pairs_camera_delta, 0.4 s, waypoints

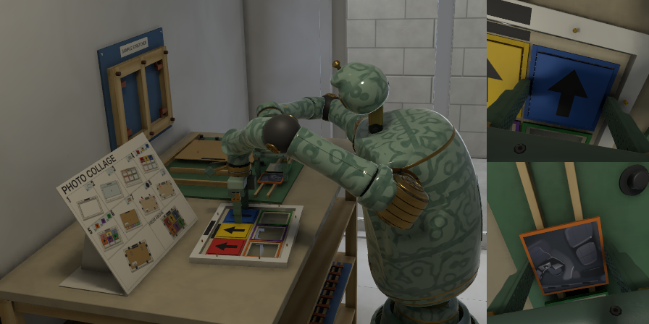R 93 48 2059, 6 94 35, -96 -4 27, 79. L -5 145 1824, 6 94 35, 21 -35 91, 86. Base. Camera 791, -6 -94 -35

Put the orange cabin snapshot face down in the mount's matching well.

R: position x=-3 y=-25 z=-14 rotation rx=-1.6 ry=+0.0 rz=+0.2 grip=-6 | L: position x=-2 y=-26 z=-11 rotation rx=+1.0 ry=-0.4 rz=-0.5 | base forward=+0 left=+0 turn_left=+0.0
